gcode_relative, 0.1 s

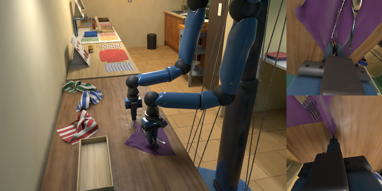R 462 -140 832, 0 1 -100, 100 0 0, 2. L 412 105 838, 0 -1 -100, -97 -23 0, 17. Base. Camera 647 1065 1540, -18 -89 -42, -98 21 -2

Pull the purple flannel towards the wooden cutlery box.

T1 G91 G1 X0.0 Y0.0 Z0.0 A0.0 B0.0 C0.0 S3.0
T2 G91 G1 X0.4 Y-0.9 Z-2.0 A0.0 B0.0 C0.0 S11.3
